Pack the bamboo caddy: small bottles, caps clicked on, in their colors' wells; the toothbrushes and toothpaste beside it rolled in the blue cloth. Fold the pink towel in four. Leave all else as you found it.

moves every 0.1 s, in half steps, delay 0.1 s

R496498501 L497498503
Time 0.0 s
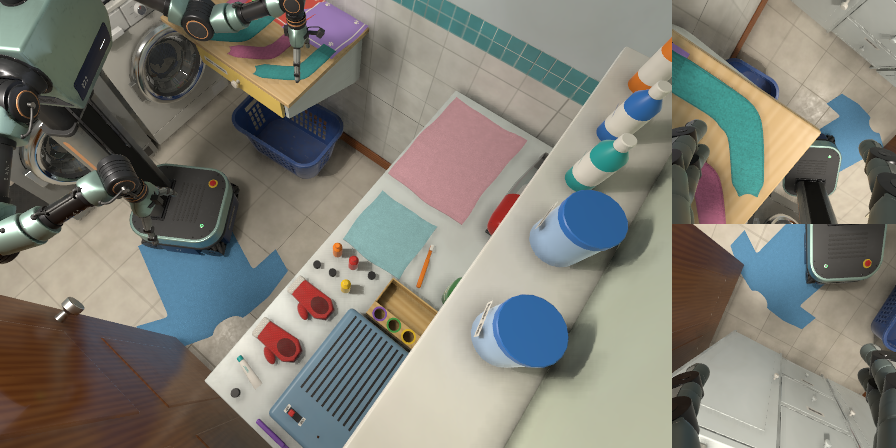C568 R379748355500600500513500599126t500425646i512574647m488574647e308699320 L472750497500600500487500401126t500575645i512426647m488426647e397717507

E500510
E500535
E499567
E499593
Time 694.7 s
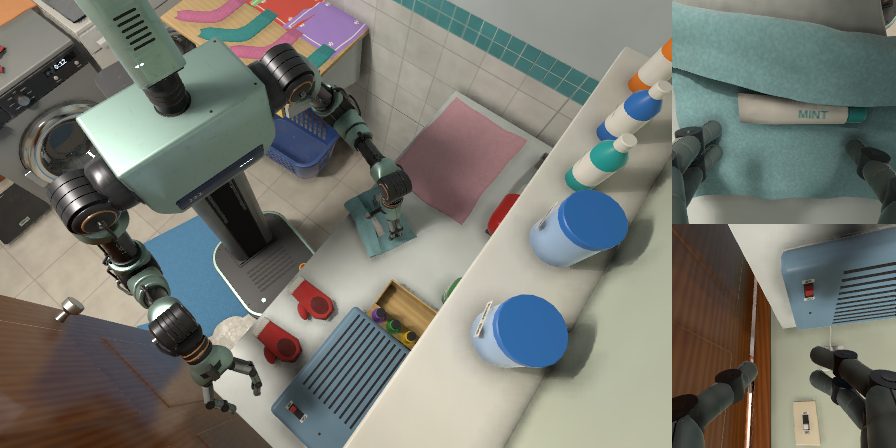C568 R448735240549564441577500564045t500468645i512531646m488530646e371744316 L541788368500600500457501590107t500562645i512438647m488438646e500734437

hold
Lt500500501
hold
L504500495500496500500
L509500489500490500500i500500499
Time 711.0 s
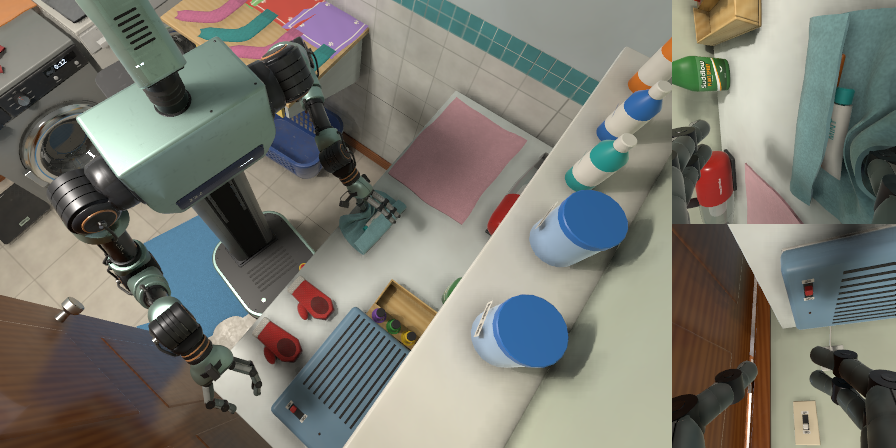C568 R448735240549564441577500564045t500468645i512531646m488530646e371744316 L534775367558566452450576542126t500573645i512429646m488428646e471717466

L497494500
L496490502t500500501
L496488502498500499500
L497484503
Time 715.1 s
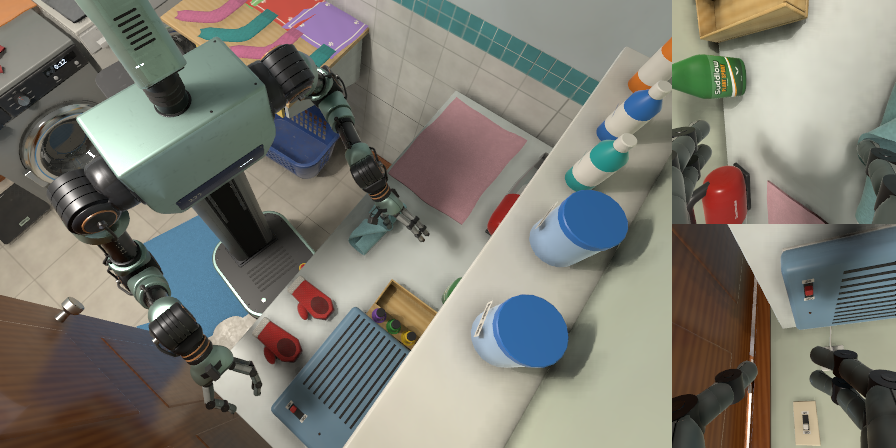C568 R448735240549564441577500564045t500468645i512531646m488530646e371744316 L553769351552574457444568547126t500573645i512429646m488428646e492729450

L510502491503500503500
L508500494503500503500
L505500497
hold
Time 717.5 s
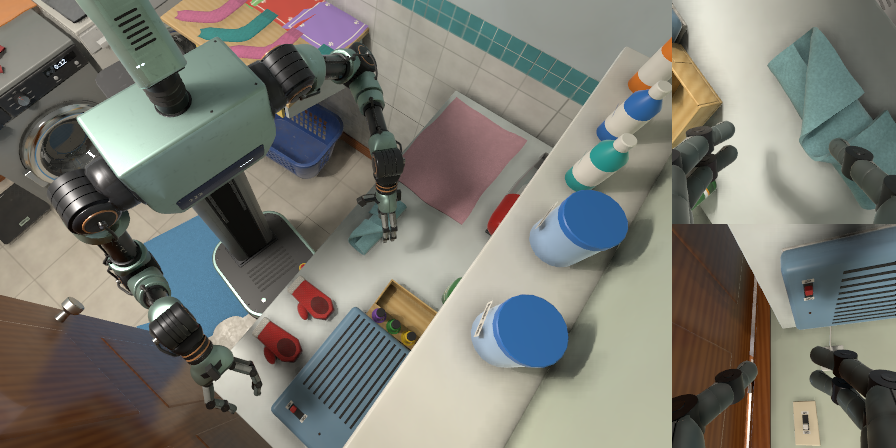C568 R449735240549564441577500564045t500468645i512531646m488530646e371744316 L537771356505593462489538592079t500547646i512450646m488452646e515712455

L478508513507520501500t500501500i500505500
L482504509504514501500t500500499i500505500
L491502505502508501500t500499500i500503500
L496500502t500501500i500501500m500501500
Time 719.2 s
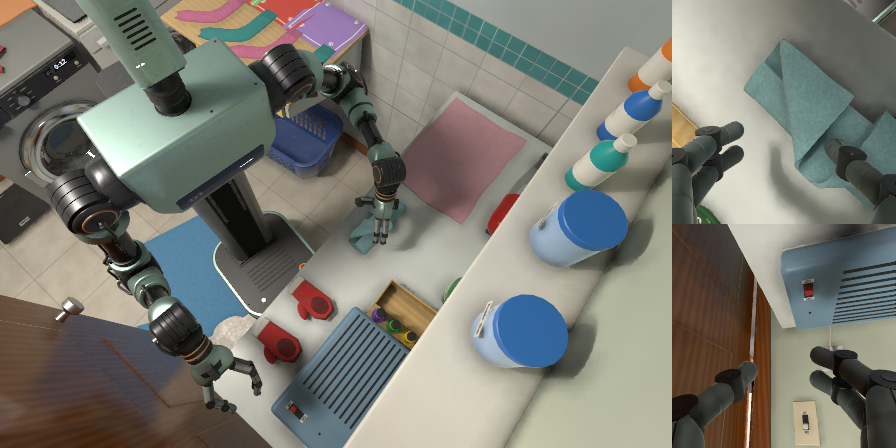C568 R448735240549564441577500564045t500468645i512531646m488530646e371744316 L534778355497594466509534593070t500544645i512458646m488457647e506723449

L493498484500504500500
L491500482501504498500
L493498481
L491498480500502500500
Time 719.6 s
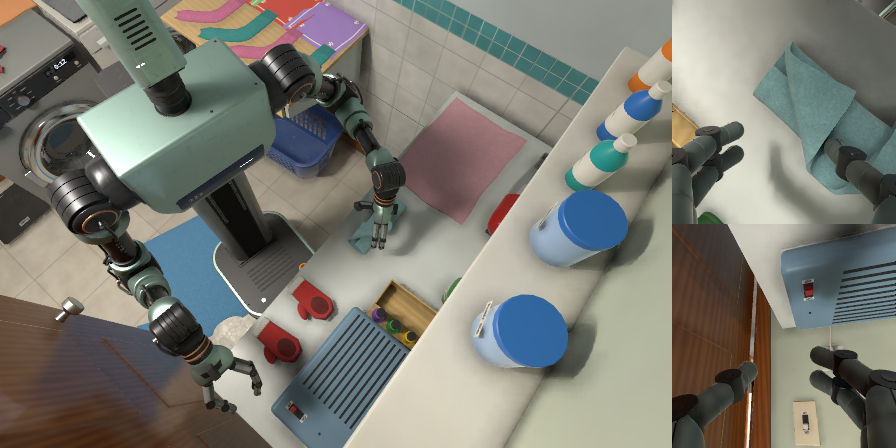C568 R449735240549564441577500564045t500468645i512531646m488530646e371744316 L533778351496594466512534593070t500544645i512458646m488457647e503729444

L491498482
L491498482
L493496481
L491496482
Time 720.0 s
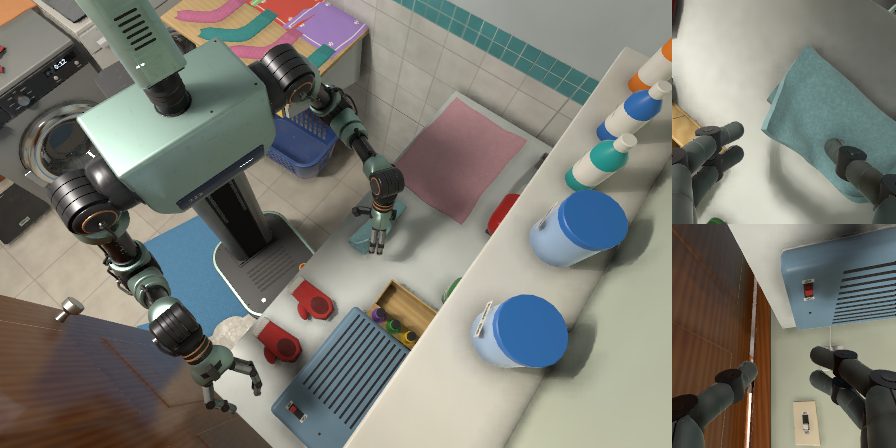C568 R448735240549564441577500564045t500468645i512531646m488530646e371744316 L531778347496594466513534593070t500544645i512458646m488457647e498734437

L491498482
L493498484
L494498482
L491498482
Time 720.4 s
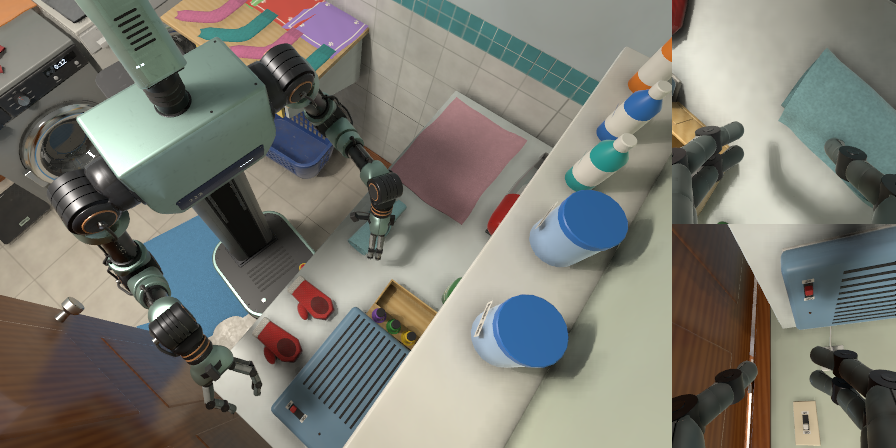C568 R448735240549564441577500564045t500468645i512531646m488530646e371744316 L530778343496594466513534593070t500544645i512458646m488457647e494738431

L491498482
L493498484
L493498484
L491498482
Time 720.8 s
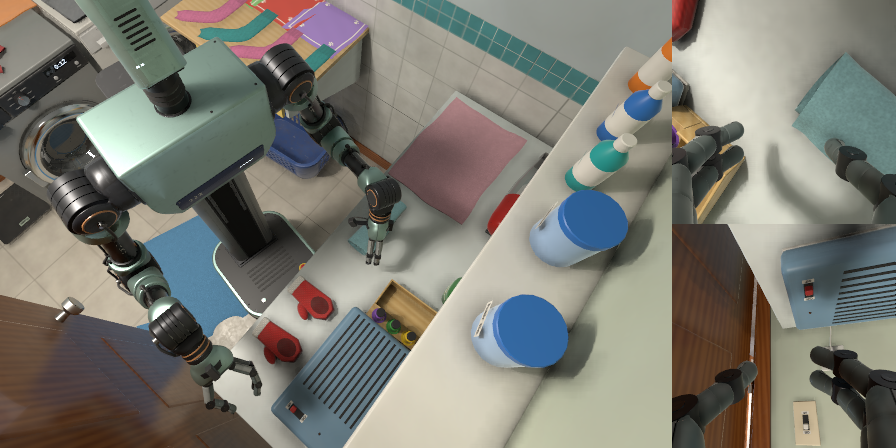C568 R448735240549564441577500564045t500468645i512531646m488530646e371744316 L529778339496594466512534593070t500544645i512458646m488457647e491741425

L491498482
L491498482
L491498482
L493498484
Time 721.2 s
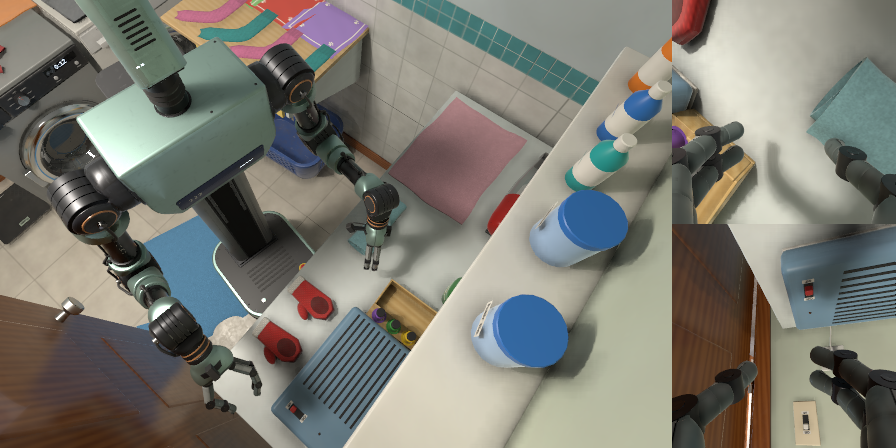C568 R448735240549564441577500564045t500468645i512531646m488530646e371744316 L527778335496594466513534593070t500544645i512458646m488457647e487743419

L493498484
L491498482
L492498485
L493498486
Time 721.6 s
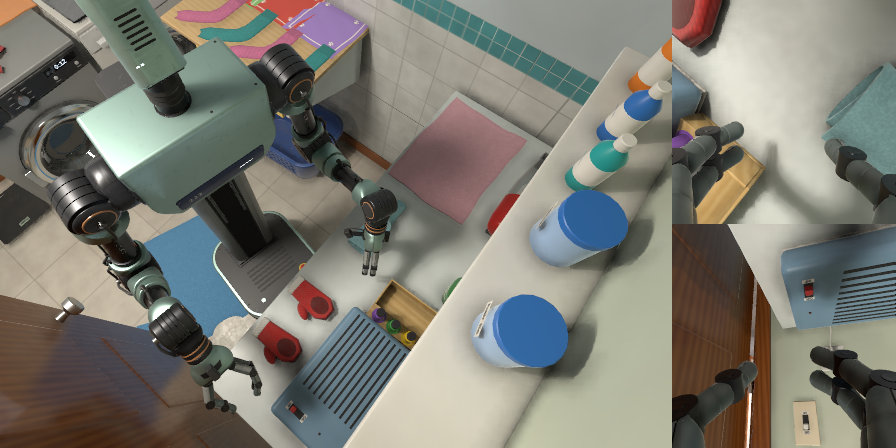C568 R448735240549564441577500564045t500468645i512531646m488530646e371744316 L526778331496594466513534593070t500544645i512458646m488457647e483745413

L495498491
L495498493
hold
hold
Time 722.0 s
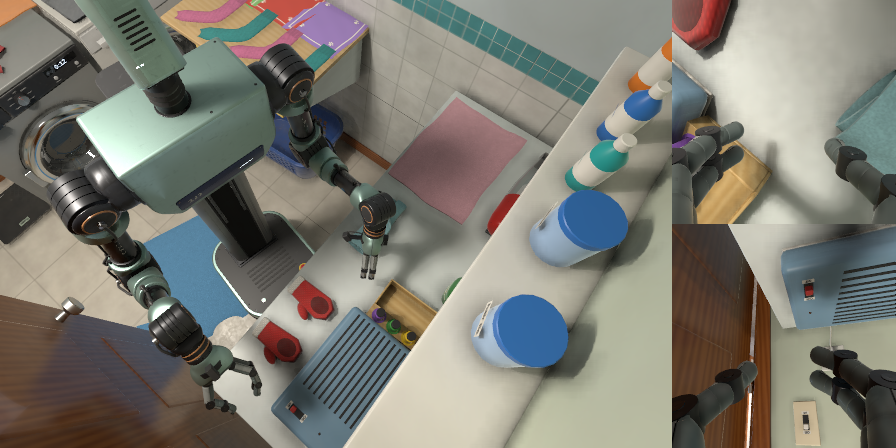C568 R448735240549564441577500564045t500468645i512531646m488530646e371744316 L525778329496594466513534593070t500544645i512458646m488457647e481745409

hold
hold
hold
L500498503
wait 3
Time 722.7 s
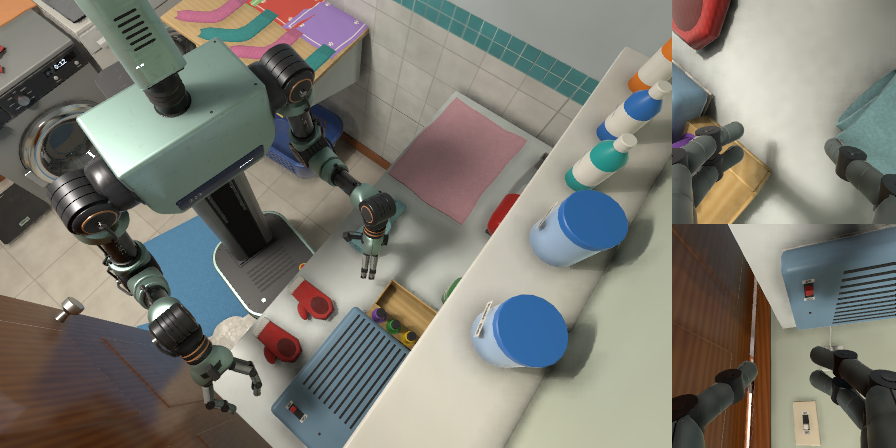C568 R448735240549564441577500564045t500468645i512531646m488530646e371744316 L525778329496594466513534593070t500544645i512458646m488457647e481745409

L503492503500492500500
L506484502500484500500
L509480505500476500500
L509478508498470499500
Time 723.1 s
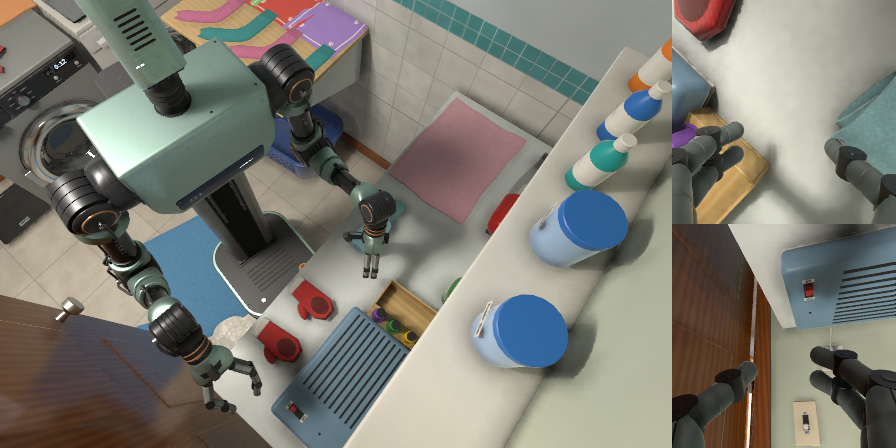C568 R448735240549564441577500564045t500468645i512531646m488530646e371744316 L526776329498594466505534594070t500544645i512458646m488457647e481745409

L509482510500466500500
L508486515500466500500
L509492518500466500500
L510494519500464500500
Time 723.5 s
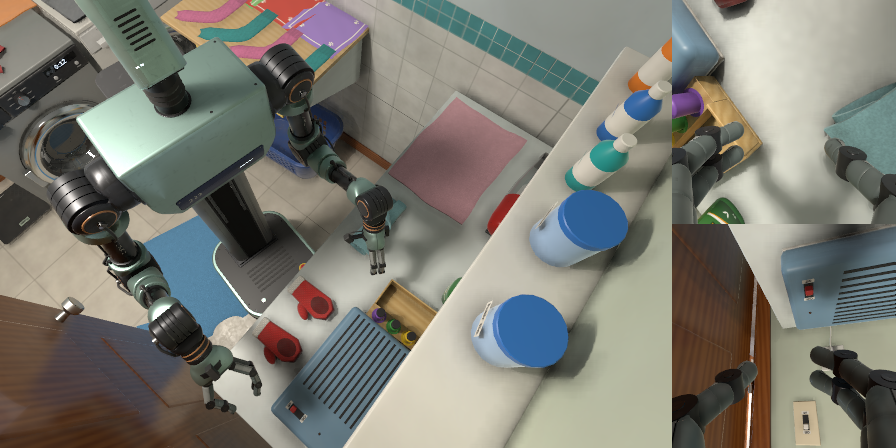C568 R448735240549564441577500564045t500468645i512531646m488530646e371744316 L528773331507594467482534592070t500544645i512458646m488457647e480745410

L513492522500464500500
L512492523500466500500
L514494524500466500500
L514496524498464499500
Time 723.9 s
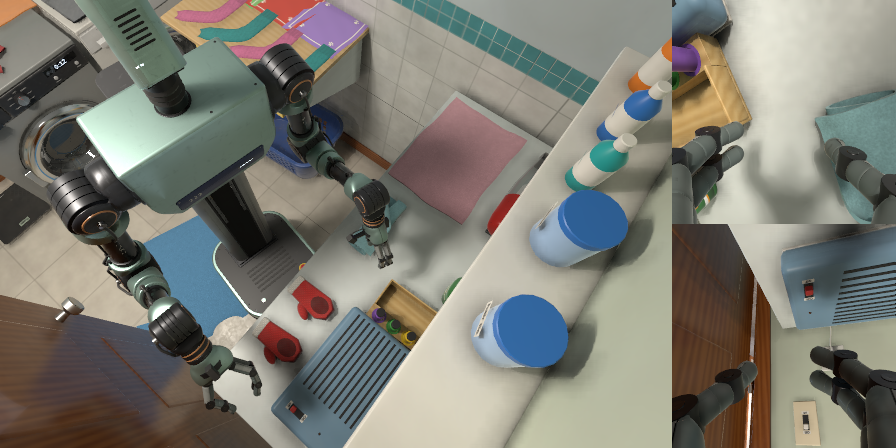C568 R448735240549564441577500564045t500468645i512531646m488530646e371744316 L531772336515594469458534584070t500544645i512458646m488457647e479745414

L514496527501464498500
L514496527501466498500
L512496526500466500500
L512498526500466500500
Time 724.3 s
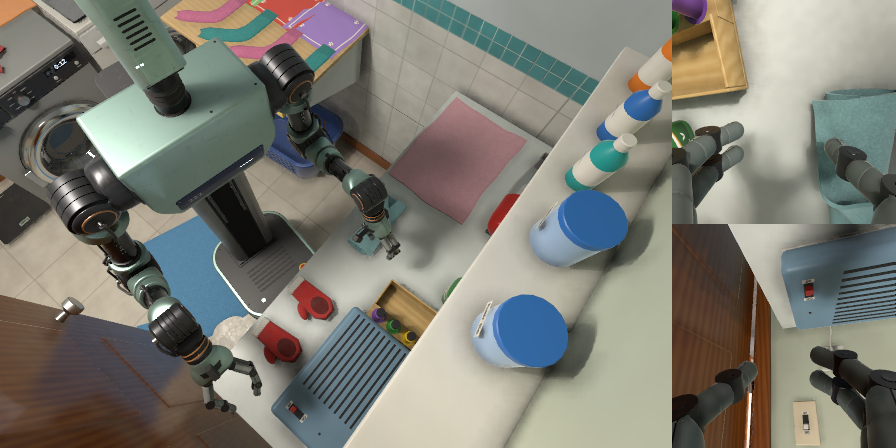C568 R448735240549564441577500564045t500468645i512531646m488530646e371744316 L535771341523594475438534570070t500544645i512458646m488457647e479745417

L511498527500466500500
L511498527500464500500
L511498525500464500500
L511498525500464500500
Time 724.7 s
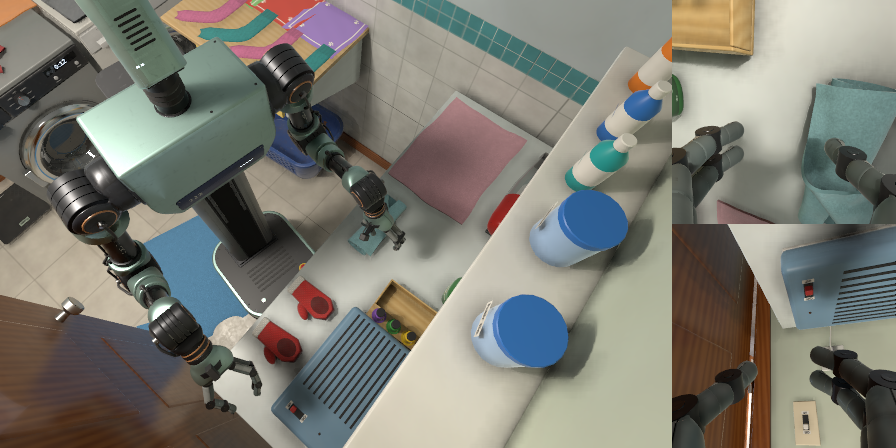C568 R448735240549564441577500564045t500468645i512531646m488530646e371744316 L538771347529594481421534552070t500544645i512458646m488457647e480744420

L508500528501466498500
L507500529501466498500
L505502528500466500500
L505502528500466500500
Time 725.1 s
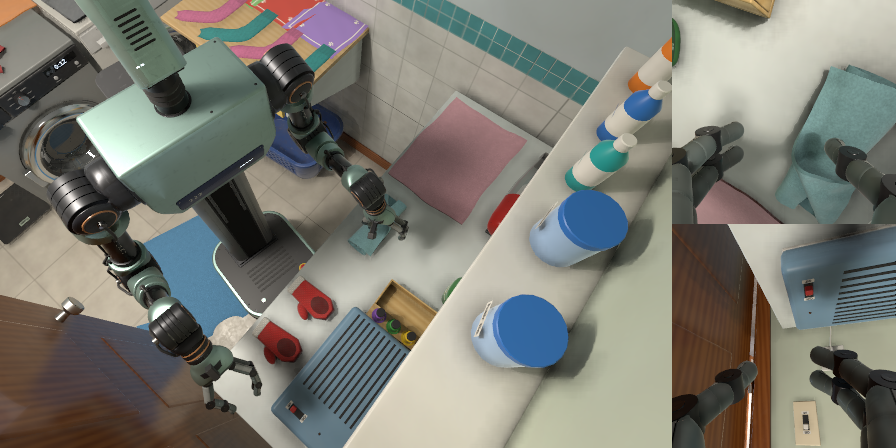C568 R448735240549564441577500564045t500468645i512531646m488530646e371744316 L540771353533594490411534530070t500544645i512458646m488457647e480744421

L504504529500466500500
L503504531500464500500
L503504531500464500500
L503504531500466500500
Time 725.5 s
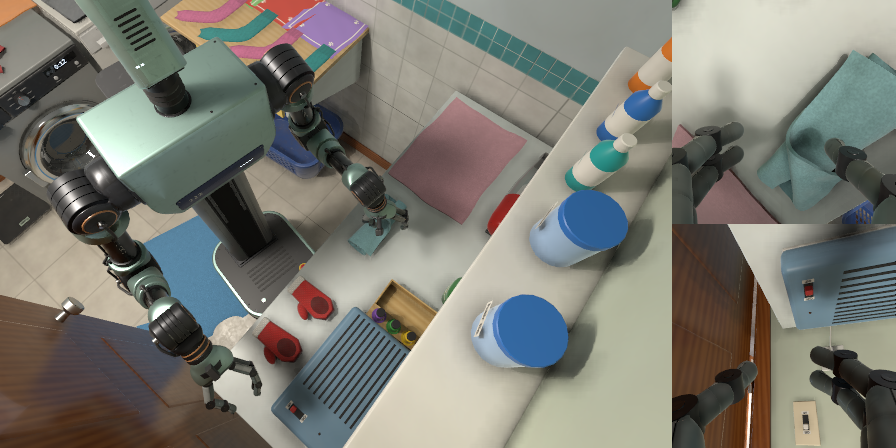C568 R448735240549564441577500564045t500468645i512531646m488530646e371744316 L541772359534594498406534506070t500544645i512458646m488457647e481743423

L501504530500468500500
L501504527500472500500
L501504521501478498500
L500502516501486498500
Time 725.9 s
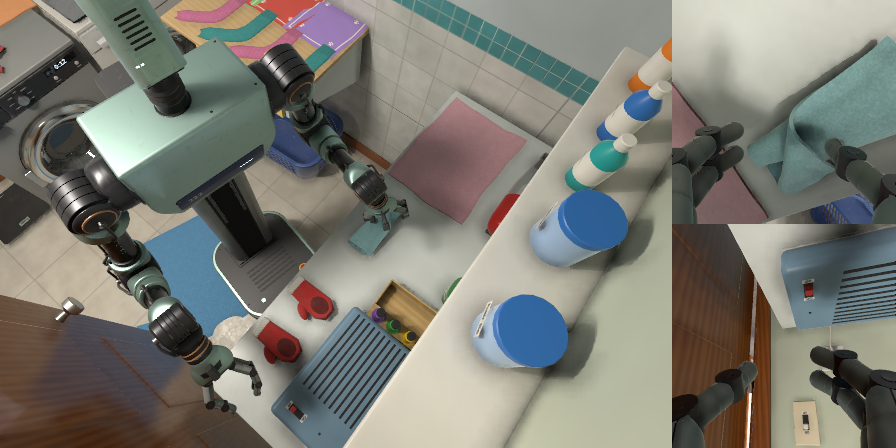C568 R448735240549564441577500564045t500468645i512531646m488530646e371744316 L542773365534594506407534484070t500544645i512458646m488457647e483742426

L499500507500492500500
hold
L499498502
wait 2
L499502502
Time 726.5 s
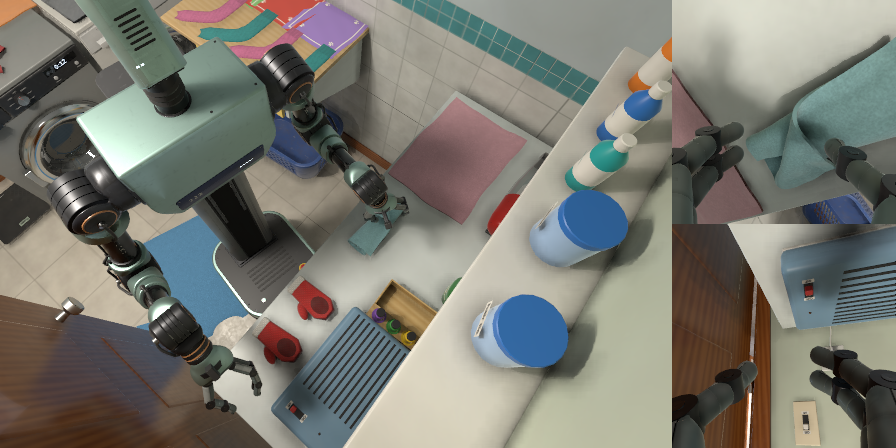C568 R448735240549564441577500564045t500468645i512531646m488530646e371744316 L542774366534594508408534480070t500544645i512458646m488457647e483742427

L500506503500498500500
L500508503500496500500
L503510503500496500500
L506512505500496500500
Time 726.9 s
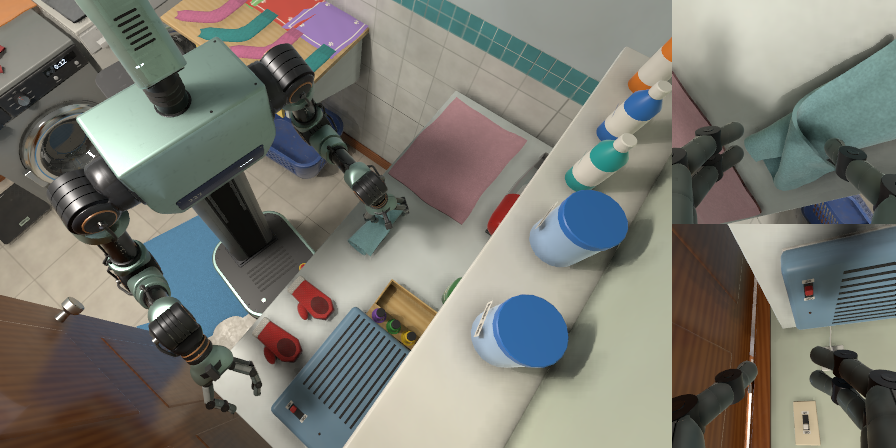C568 R448735240549564441577500564045t500468645i512531646m488530646e371744316 L542775366533594508409534478070t500544645i512458646m488457647e483742427

L508510506500496500500
L509508508499494502500
L512506507
L514502509498496499500
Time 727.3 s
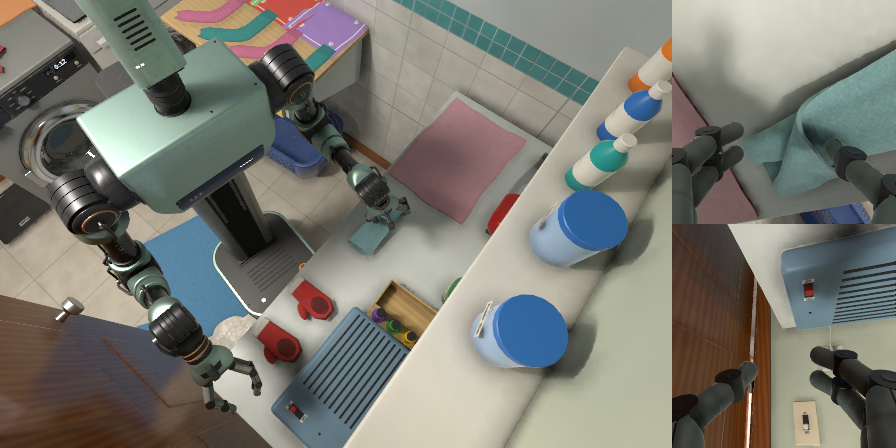C568 R448735240549564441577500564045t500468645i512531646m488530646e371744316 L544778367532594509409534475070t500544645i512458646m488457647e485741428

L515500510498496499500
L515498513500496500500
L517498514500496500500
L517498511
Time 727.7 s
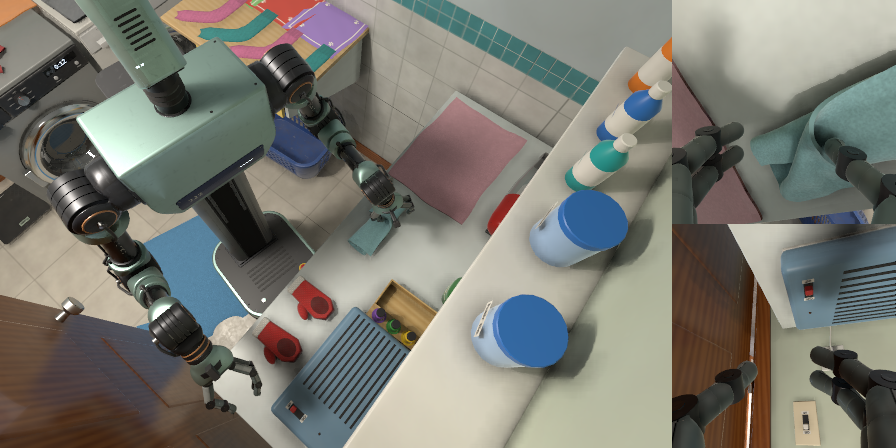C568 R448735240549564441577500564045t500468645i512531646m488530646e371744316 L547778369532594510410534472070t500544645i512458646m488457647e490739431

L517498511500498500500
L517498511
L517498511
L518498513
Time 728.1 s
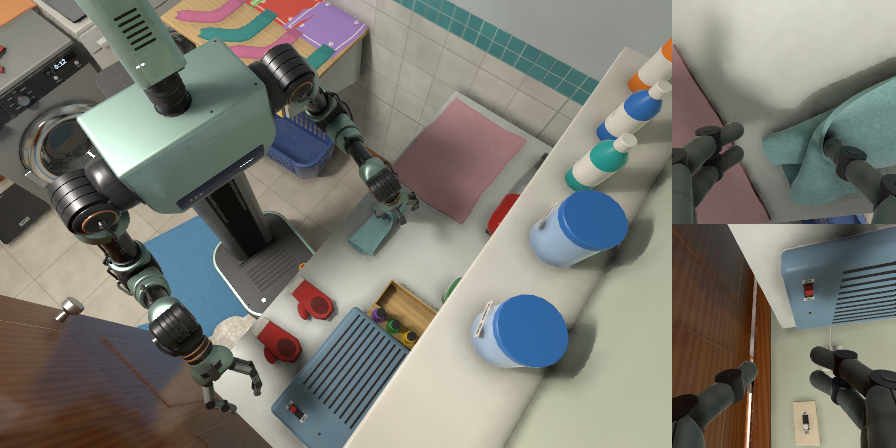C568 R448735240549564441577500564045t500468645i512531646m488530646e371744316 L551778372532594511411534471070t500544645i512458646m488457647e495737435

L518498513
L517498511
L515498510
L515498510
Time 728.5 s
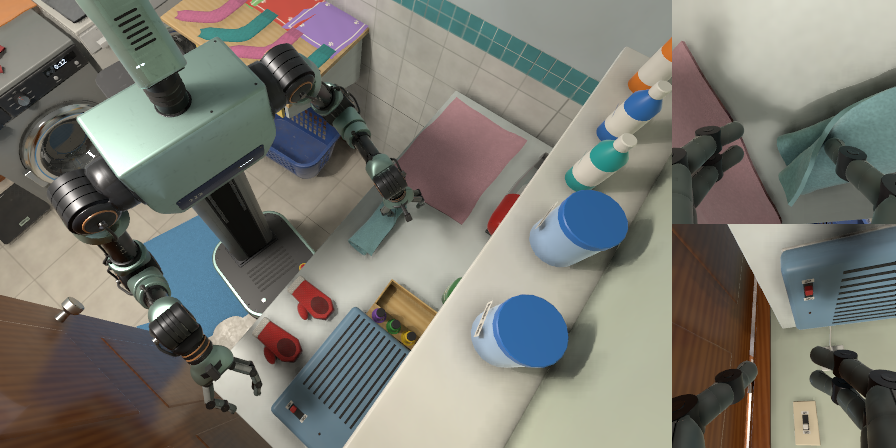C568 R448735240549564441577500564045t500468645i512531646m488530646e371744316 L555778374532594511410534471070t500544645i512458646m488457647e501733438

L517498511
L517498511
L517498511
L517498511
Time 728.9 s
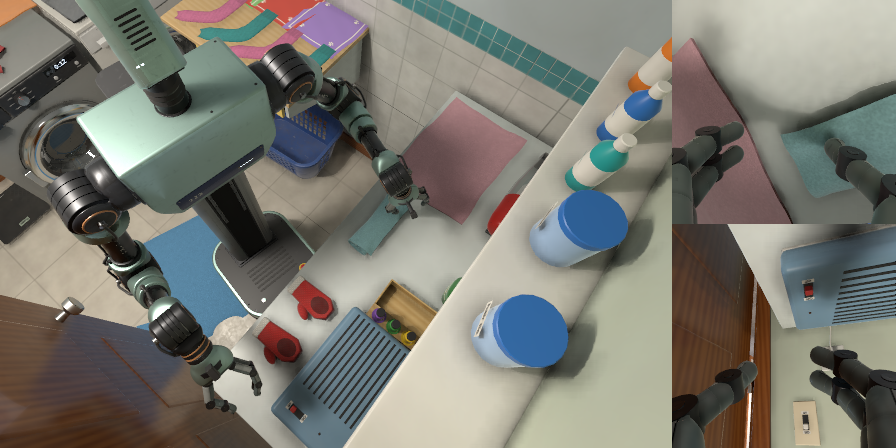C568 R448735240549564441577500564045t500468645i512531646m488530646e371744316 L559778376532594511411534471070t500544645i512458646m488457647e505730441

L515498513
L515498510
L515498510
L517498511
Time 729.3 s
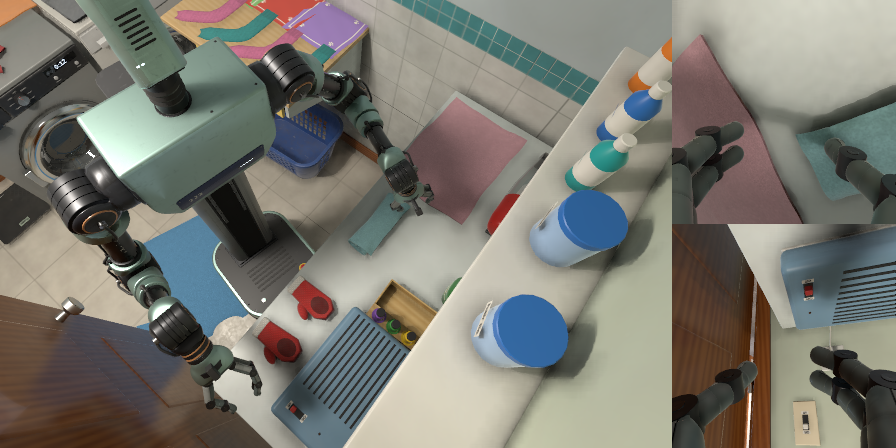C568 R449735240549564441577500564045t500468645i512531646m488530646e371744316 L563778378532594511411534471070t500544645i512458646m488457647e509726443

L515498513
L515498513
L515498513
L515496510
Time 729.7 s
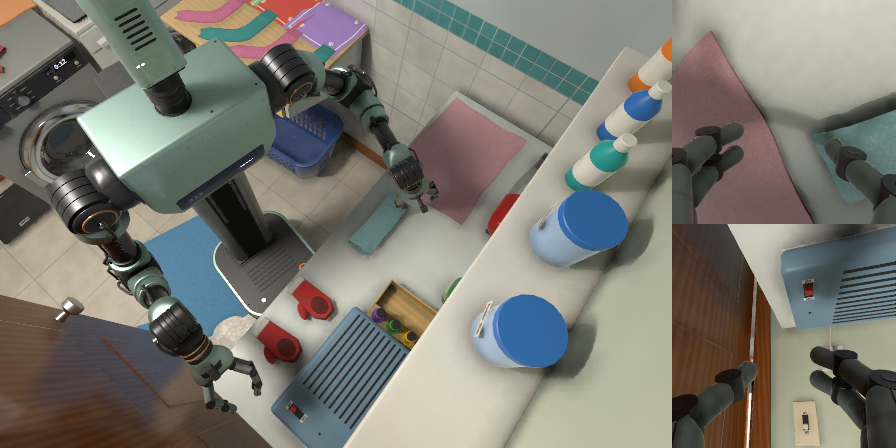C568 R449735240549564441577500564045t500468645i512531646m488530646e371744316 L567778381532594511411534471070t500544645i512458646m488457647e513722446

L511496509
L508496506
L506498505
hold
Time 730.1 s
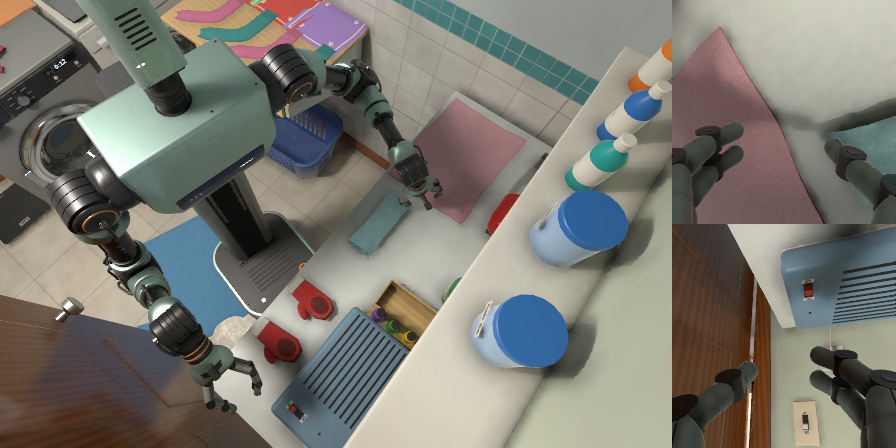C568 R449735240549564441577500564045t500468645i512531646m488530646e371744316 L570778382532594511410534471070t500544645i512458646m488457647e515719447

L499498502
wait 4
L497496500
hold
L497498500
hold
hold
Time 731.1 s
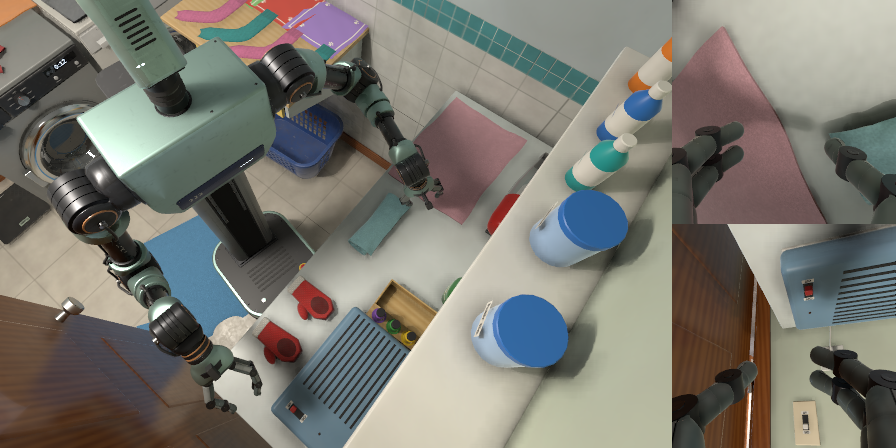C568 R449735240549564441577500564045t500468645i512531646m488530646e371744316 L570778383532594511410534471070t500544645i512458646m488457647e516719447

L496478499t500502500i500498500m500498500
L494462498500502500500t500504500i500495500m500496500
L490464494500510503500t500505500i500495500
L482474490501520506500m500497500
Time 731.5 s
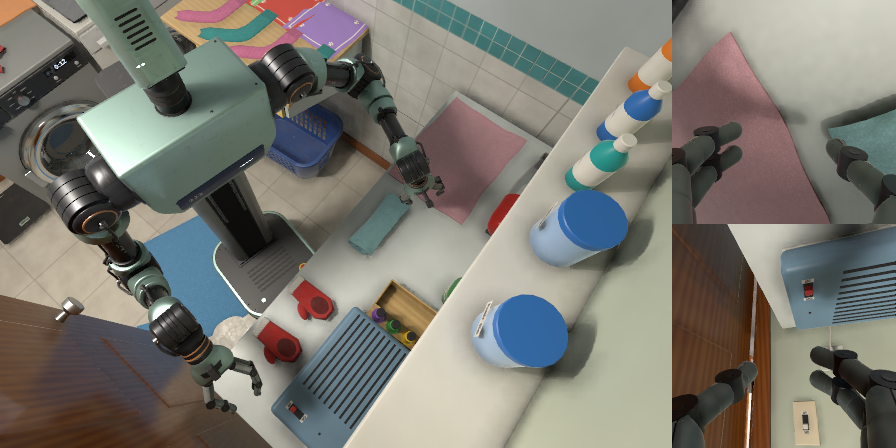C568 R449735240549564441577500564045t500468645i512531646m488530646e371744316 L570773382532594510410534472074t500546645i512455646m488455647e518716449

L473480485501528508500t500505500i500495500m500495500
L463484482501532511500t500503500m500496500
L454488480501532511500t500506500i500494500m500493500
L448488478501534511500t500502500i500497500m500497500
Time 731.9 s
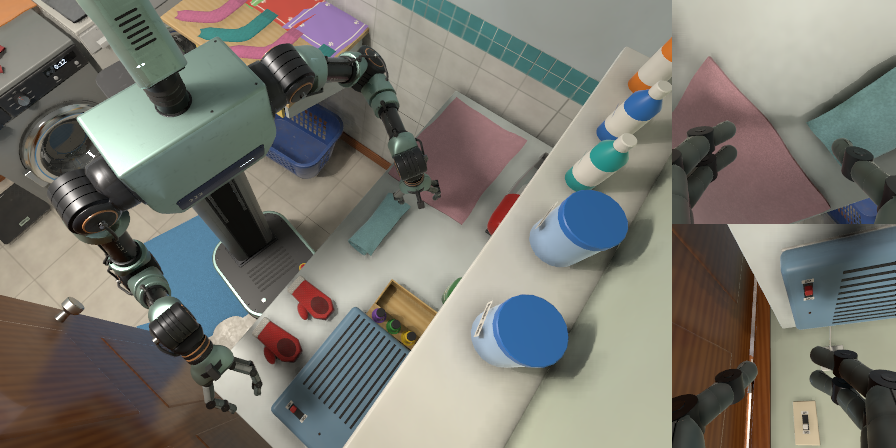C568 R449735240549564441577500564045t500468645i512531646m488530646e371744316 L563770379527596505404527492084t500551645i512450647m488450647e521711451

L447492476501534514500t500507500i500493500m500493500
L450494476501532514500t500502500i500498500m500498500
L454496477501532511500t500507500i500494500m500494500
L457498480501534508500t500502500i500498500m500498500
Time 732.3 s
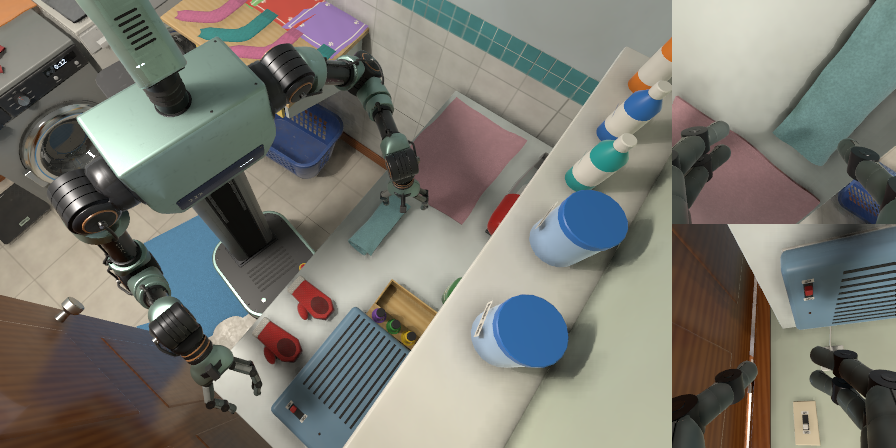C568 R448735240549564441577500564045t500468645i512531646m488530646e371744316 L553769373519598500403518516094t500556645i512445647m488445647e519714450

L460500482501534508500t500506500i500494500m500494500
L462502484502534510500t500502500i500498500m500498500
L462502484502534510500t500505500i500494500m500494500
L464504483502532507500t500502500i500497500m500497500
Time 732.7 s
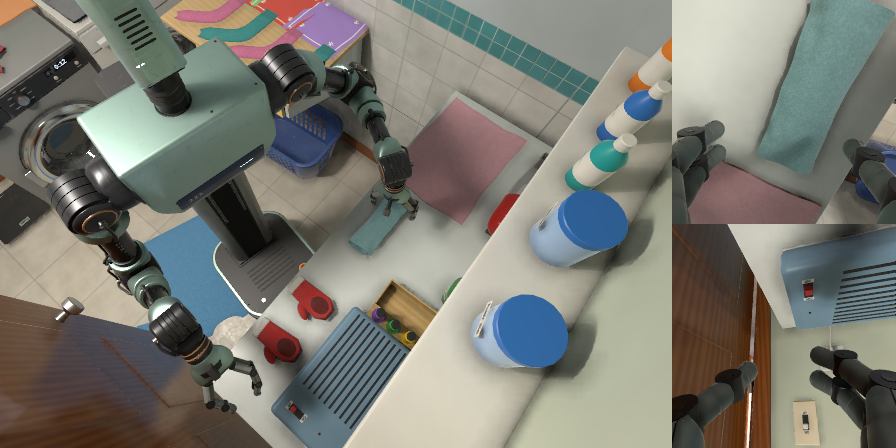C568 R448735240549564441577500564045t500468645i512531646m488530646e371744316 L544769369511599497409512541103t500561646i512441647m488441647e514721446

L467506483502530507500t500505500i500495500m500495500
L470506486502528507500t500503500
L478504492501522506500t500503500i500497500m500497500
L484502494500514503500
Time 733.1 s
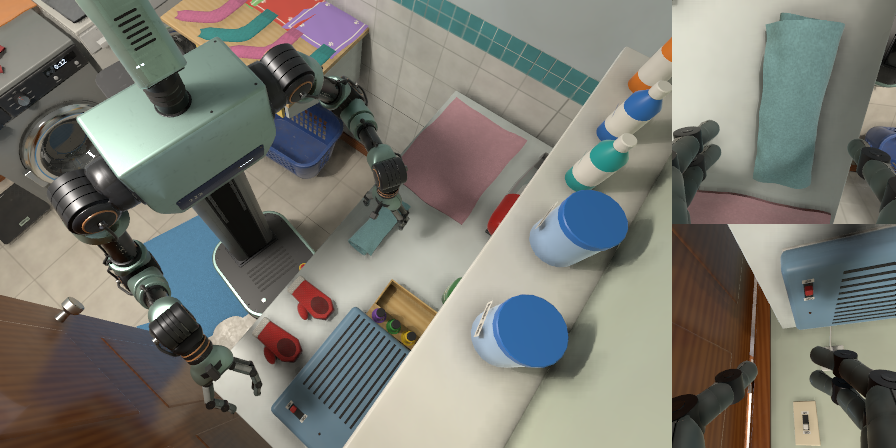C568 R448735240549564441577500564045t500468645i512531646m488530646e371744316 L538771366506600496420507560112t500565646i512436647m488436647e507729441

L491502498t500501500
L496500499500502500500
hold
hold
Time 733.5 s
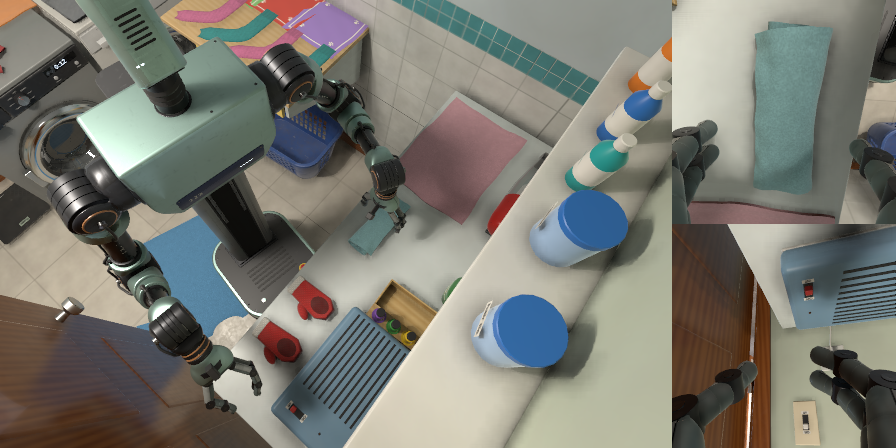C568 R448735240549564441577500564045t500468645i512531646m488530646e371744316 L536771365505600496423506564115t500567645i512435647m488434647e505731439

L499502502502500501500t500498500
L497508503i500502500m500502500
L496514502500500503500t500496501
L495518503500500503500t500498500i500503500m500502500
L496524502503500503500i500501500
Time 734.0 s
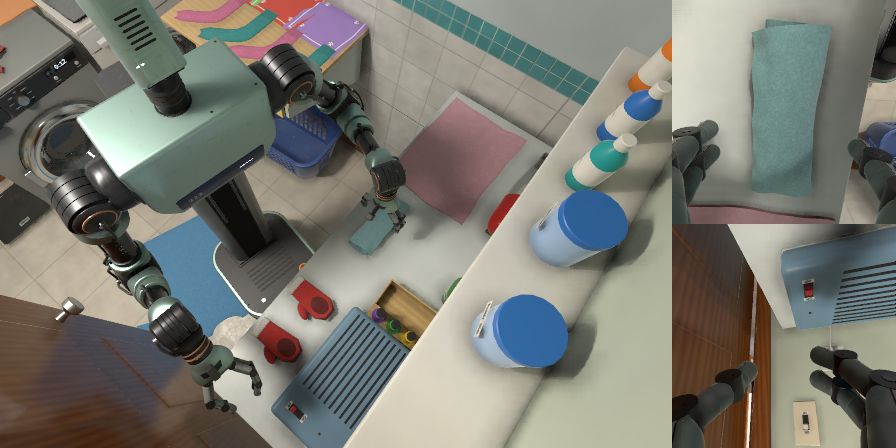C568 R448735240549564441577500564045t500468645i512531646m488530646e371744316 L536773365503600497423504564112t500565646i512436647m488436647e504732438

L499526502503500503500t500495501i500503501m500503501
L497528500t500501500i500501500m500500499
L499532502502500501500t500498500i500503500m500503500
L499534502t500500499i500501499m500501499
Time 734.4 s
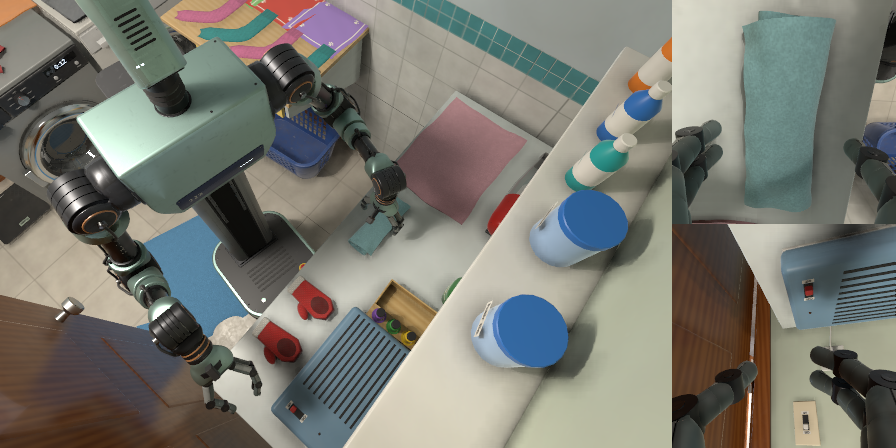C568 R448735240549564441577500564045t500468645i512531646m488530646e371744316 L536779365501600499423502564106t500561646i512438647m488438647e500734436

L499530502502500501500t500498500i500501500m500501500
L497526500t500494501i500503501m500504501
L499518502t500501500i500499500m500501500
L499510502500500500500i500500499
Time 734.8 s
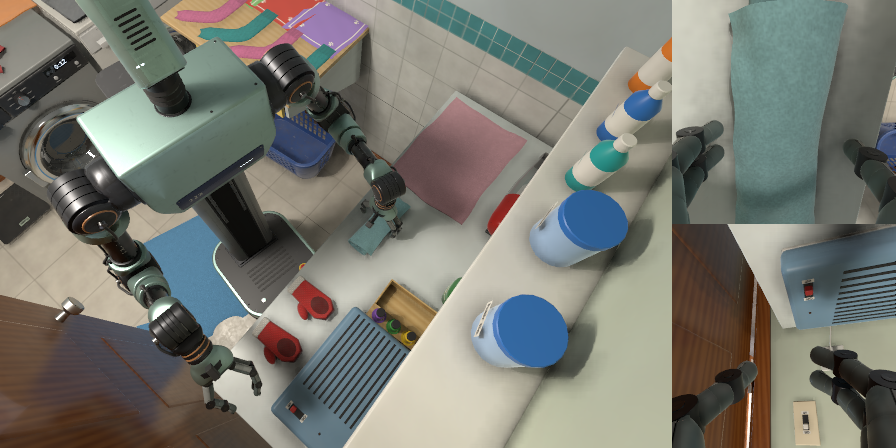C568 R448735240549564441577500564045t500468645i512531646m488530646e371744316 L536786366500600500423500564103t500560646i512440647m488439647e496737434

L499502502t500503499i500499499
hold
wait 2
L499500502
L499504502
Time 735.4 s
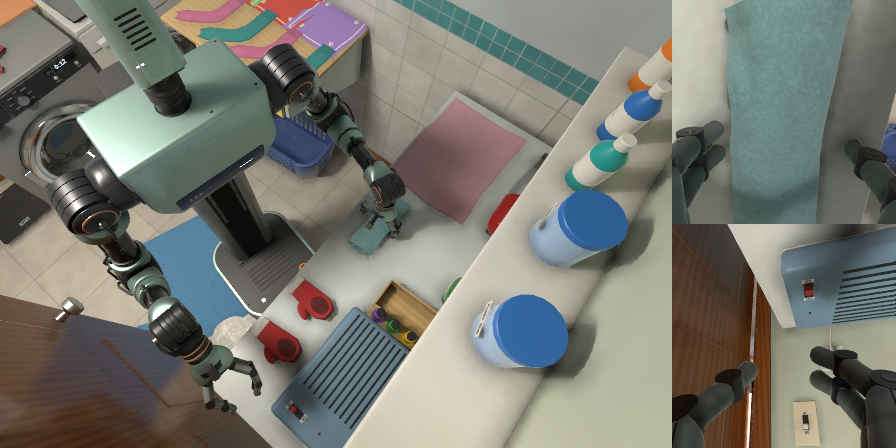C568 R448735240549564441577500564045t500468645i512531646m488530646e371744316 L535787366500600500423500564104t500561645i512440646m488440647e495737434

L499506502
L497506500
L497504500
L499504502
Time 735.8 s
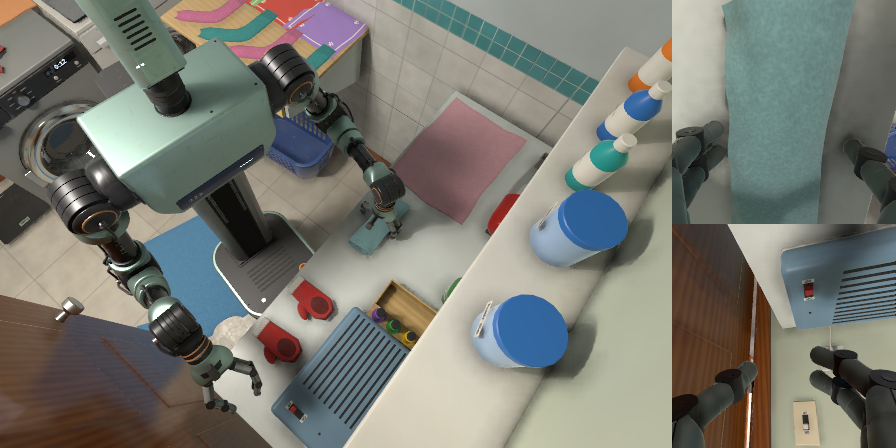C568 R448735240549564441577500564045t500468645i512531646m488530646e371744316 L536789366500600500423500564104t500561645i512440646m488440647e495737433

hold
L499498502m500499500
hold
hold
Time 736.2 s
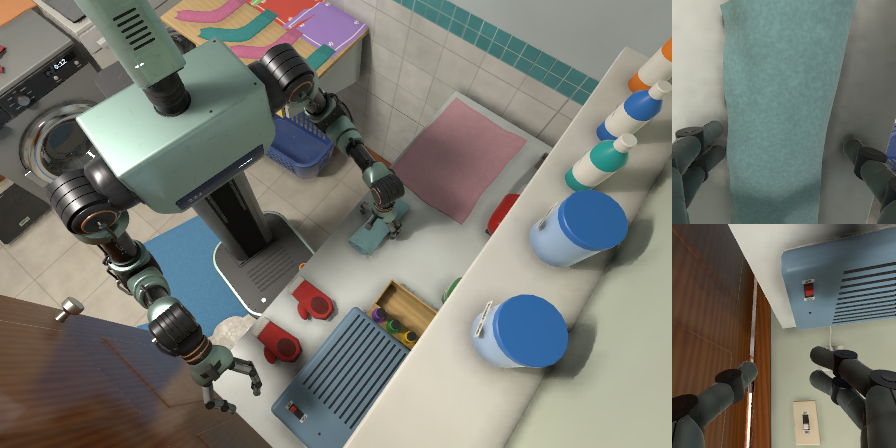C568 R448735240549564441577500564045t500468645i512531646m488530646e371744316 L535789366500600500423500564104t500561645i512440646m488440647e494737433

hold
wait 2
Lt500497500i500503500m500504500
Lt500496501i500503501m500503501
Lt500491501i500507501m500507501
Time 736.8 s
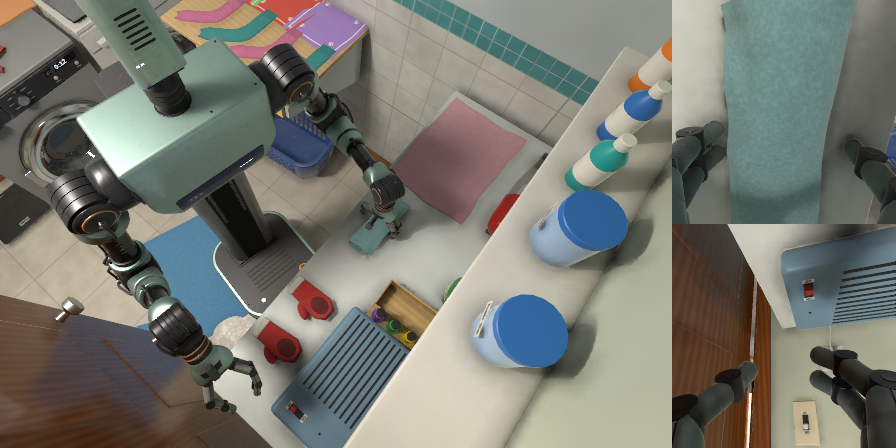C568 R448735240549564441577500564045t500468645i512531646m488530646e371744316 L536789366500600500423500564102t500560645i512441646m488440647e495737433

L496500502t500486501i500511501m500510501
Lt500487501i500511501m500511501
L497500503t500489500i500509500
Lt500492500i500507500m500507500
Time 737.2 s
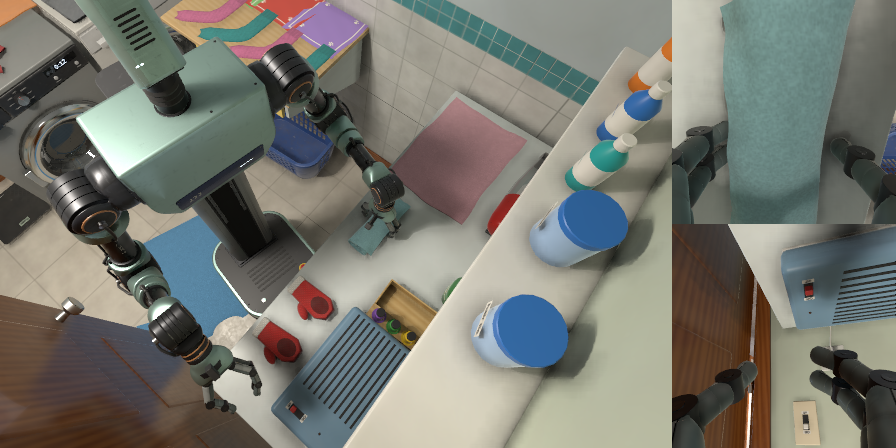C568 R448735240549564441577500564045t500468645i512531646m488530646e371744316 L535789366500600500423500564082t500549647i512450647m488449647e494737433

Lt500494499i500506500m500506500
L497500503t500495499i500506500m500508500
Lm500507499
Lt500502499i500501499m500502499
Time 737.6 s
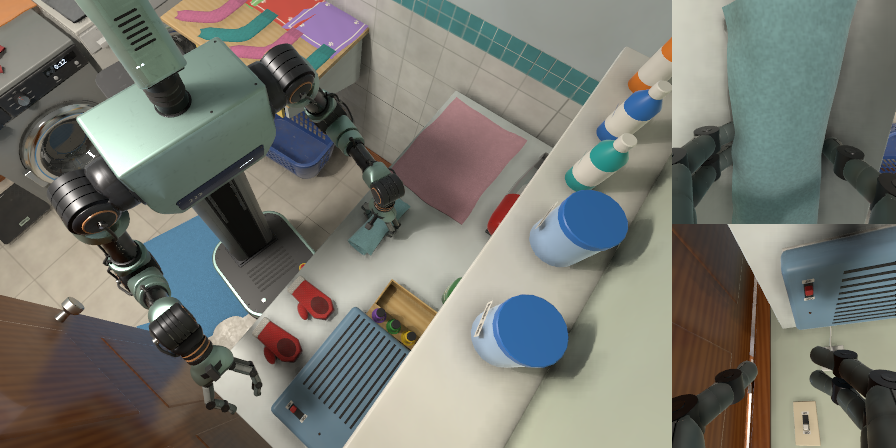C568 R449735240549564441577500564045t500468645i512531646m488530646e371744316 L535789366500600500423500564069t500541646i512456647m488454647e495737434

L497498503t500499499i500504499m500504499
L497498503t500499500
Lt500499500i500502500m500502500
L499500502t500503500i500498500m500499500
